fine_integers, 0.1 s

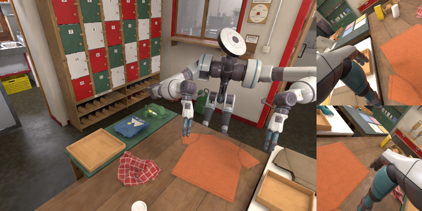R 760 -163 216, -1 -1 -100, 98 19 -1, 119, tips 21 -14 152, 30 130 154, 6 130 155. L 699 302 216, -1 0 -100, -100 9 1, 119, tips 21 14 152, 30 -130 154, 6 -130 154. Base. Camera 1671 -1 902, -80 -32 -51, -38 93 2
75969,-16278,21572,-19981,-24216,145,11900,2134,-1358,15191,2991,12959,15360,578,13027,15451,69871,30168,21630,21149,-23150,-131,11900,2139,1353,15193,2988,-12959,15360,575,-13009,15448,0,0,0

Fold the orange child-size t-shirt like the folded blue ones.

75916,-16320,21617,-19983,-24219,133,11900,2125,-1353,15192,2996,12954,15362,572,13023,15453,69818,30126,21690,21158,-23158,-125,11900,2139,1350,15194,2988,-12958,15360,575,-13009,15448,338,511,-52
